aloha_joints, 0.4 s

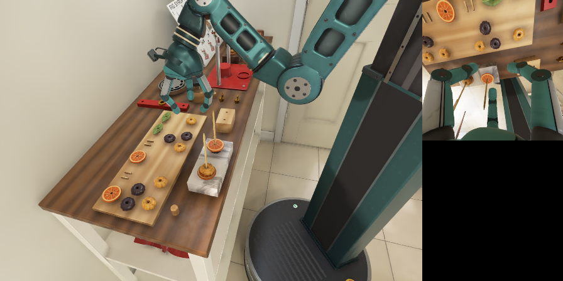R joints 47 12 117 35 -103 138, 377 -225 1001, 0 1 -100, -98 -21 0, 62, tips 0 -39 152, 34 20 152, -34 20 152. Torso joints 783. Base. Camera 478 296 1356, -20 -70 -69, -94 34 -7
[0.814, 0.215, 2.048, 0.604, -1.806, 2.403, 0.42, 0.000, -0.039, 0.152, 0.034, 0.020, 0.152, -0.034, 0.020, 0.152, 0.783, 0.000, 0.000, 0.000]

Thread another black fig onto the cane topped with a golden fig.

[0.843, 0.227, 1.724, 0.629, -1.609, 2.123, 0.42, 0.000, -0.039, 0.152, 0.035, 0.020, 0.152, -0.034, 0.019, 0.152, 0.783, 0.000, 0.000, 0.000]
